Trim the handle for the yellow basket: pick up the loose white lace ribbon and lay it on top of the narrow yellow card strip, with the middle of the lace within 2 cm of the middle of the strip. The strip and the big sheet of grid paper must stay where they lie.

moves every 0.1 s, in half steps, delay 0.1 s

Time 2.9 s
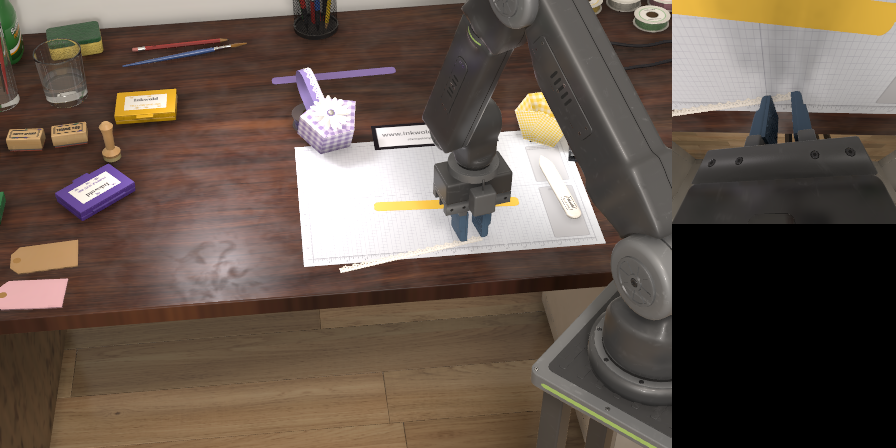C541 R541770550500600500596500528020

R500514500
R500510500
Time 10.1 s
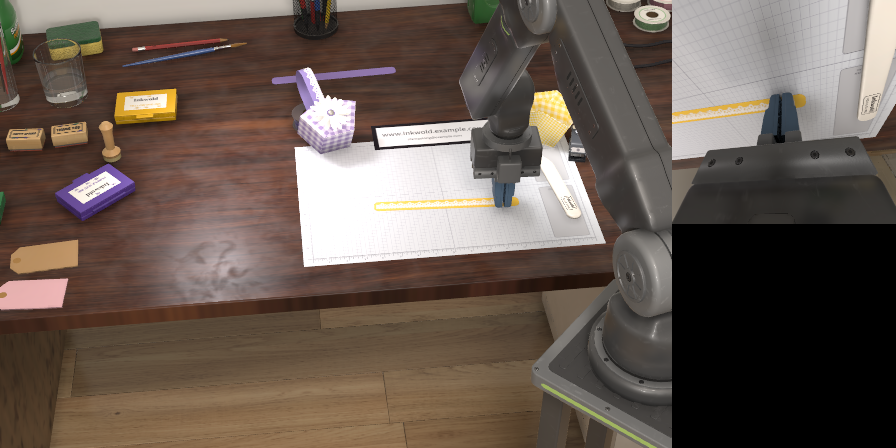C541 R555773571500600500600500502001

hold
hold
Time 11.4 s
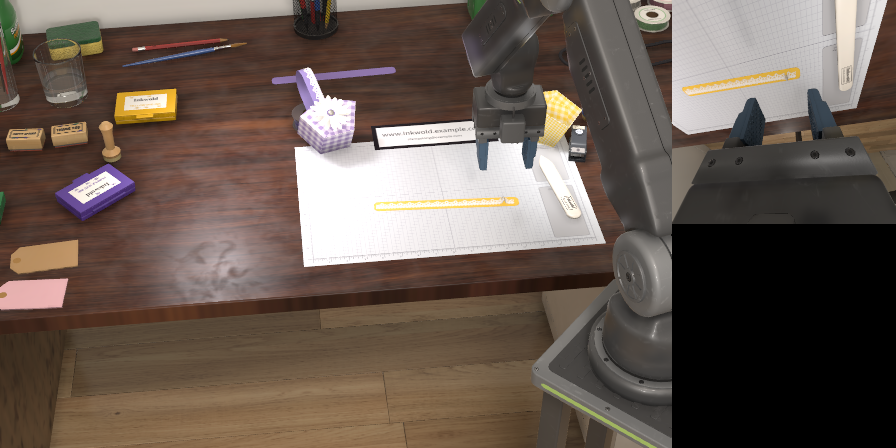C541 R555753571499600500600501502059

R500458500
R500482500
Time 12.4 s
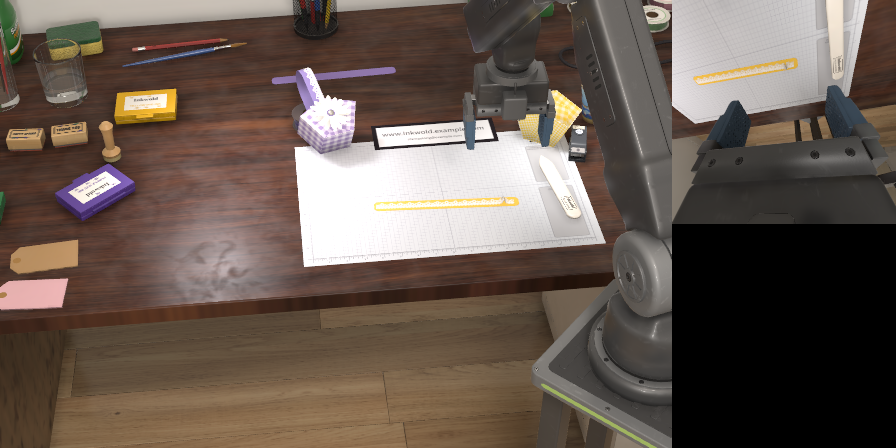C541 R555745571500600500600500502094

hold
hold
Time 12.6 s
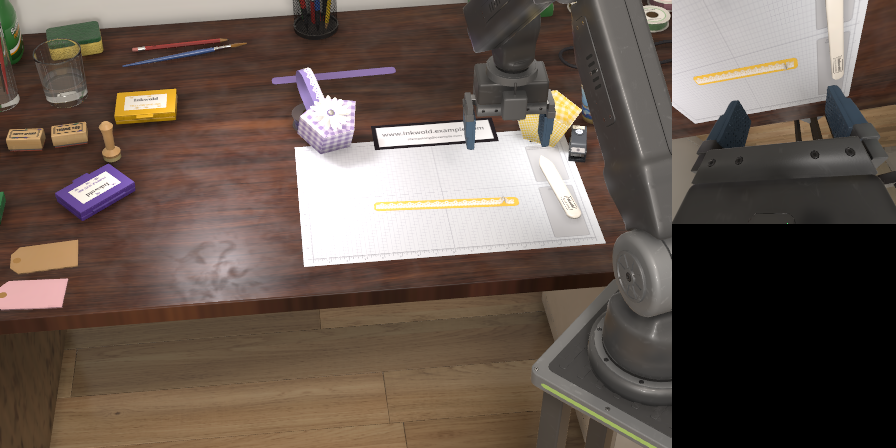C541 R555745571500600500600500502094

done
